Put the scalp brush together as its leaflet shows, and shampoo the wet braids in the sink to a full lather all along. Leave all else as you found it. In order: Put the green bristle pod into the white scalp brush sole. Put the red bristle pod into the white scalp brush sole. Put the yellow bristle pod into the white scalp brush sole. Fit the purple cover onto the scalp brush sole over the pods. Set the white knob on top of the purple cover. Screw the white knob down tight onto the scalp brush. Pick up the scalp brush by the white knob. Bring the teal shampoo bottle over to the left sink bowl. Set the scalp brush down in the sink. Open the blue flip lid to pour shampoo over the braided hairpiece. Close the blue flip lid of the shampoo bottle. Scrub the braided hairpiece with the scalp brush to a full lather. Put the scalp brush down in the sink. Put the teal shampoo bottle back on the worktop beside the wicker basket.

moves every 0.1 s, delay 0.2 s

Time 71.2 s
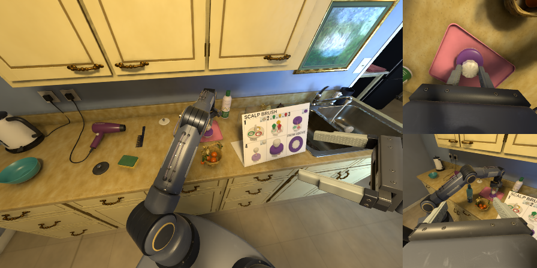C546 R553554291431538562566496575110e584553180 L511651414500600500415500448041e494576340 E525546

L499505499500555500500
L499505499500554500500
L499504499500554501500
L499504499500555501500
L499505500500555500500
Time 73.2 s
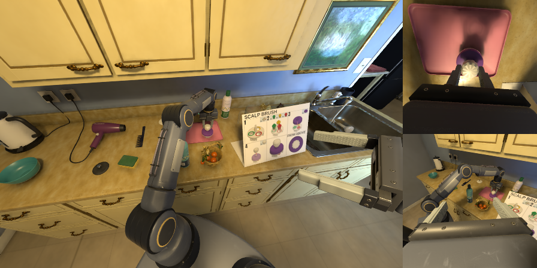C546 R553554290431538562566496575110e584553179 L511652414500600500599500512041e479576345 E525546

hold
hold
L499499499501478500500
L499499499501457500500
L500498499500447500500
L499499500500447500500
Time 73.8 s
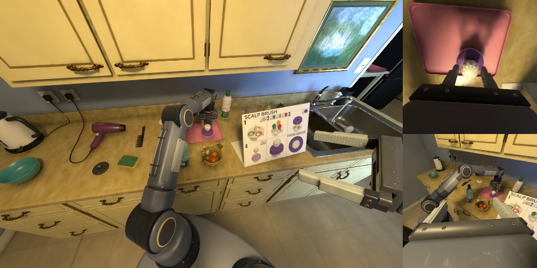C546 R553554290431538562566496575110e584553179 L510652414500600500598500521053e479576344 E525546

L499500500500446500500
L499500499500445500500
L500499498500446500500
L499499499501446500500
L499499499501447500500e511499497
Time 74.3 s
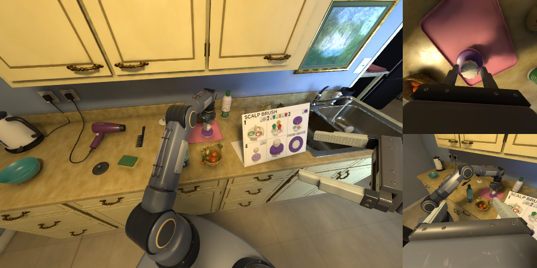C546 R553554290431538562566496575110e584554179 L510652414499600500539500592053e483575343 E525546

L499499499500445500500
L500499499500446500500
L500499499500445500500
L499500499500447500500
L499500499500446500500
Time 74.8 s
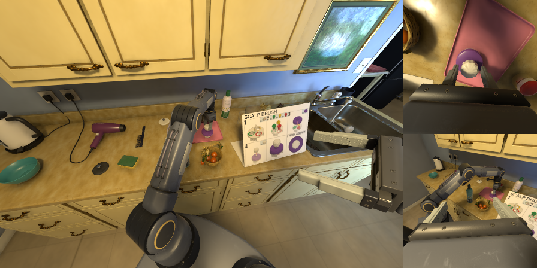C546 R553554290431538562566496575110e584554179 L510652414499600500454500589053e487575342 E525546

L499500499500446500500
L499499499501447500500
L500499499501445500500
L500499499500446499500
L499499499500446499500
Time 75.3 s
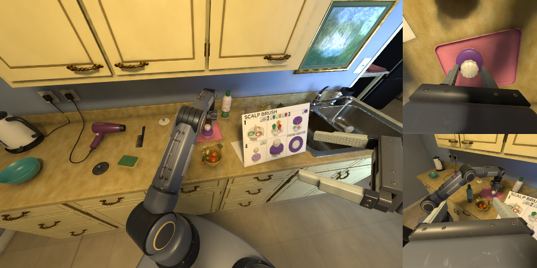C546 R553554290431538562566496575110e584554179 L510652414499600500400499503053e491576341 E525546

L499500499500445500500e510503497
L500500499500447500500
L500499499500446500500
L499499500501446500500
L499499499501447500500
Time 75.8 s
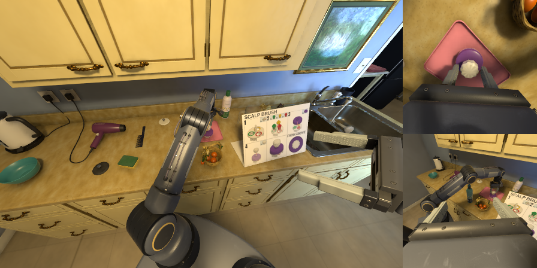C546 R553554290431538562566496575110e584554179 L511652414500600499440499420053e495577339 E525546

L499500499500447500500
L499499499500449500500
L499499499500468500500
L499499499500486500500
hold
